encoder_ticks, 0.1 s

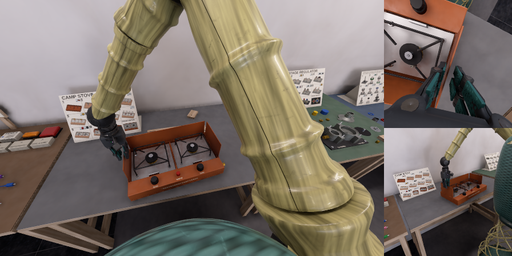R joints 137 -8 40 106 -37 -38 65, 616 159 159, 3 0 -100, 0 100 0, 20. Torso joints 681. Base. Head -18 43. Camera 129 -26 695, 70 -23 -68, -31 -95 0
3605,1953,2498,3258,1632,1613,2788,20,681,0,0,2048,1844,2533

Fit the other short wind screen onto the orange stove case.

3610,1955,2500,3262,1634,1611,2789,24,681,0,0,2048,1844,2533
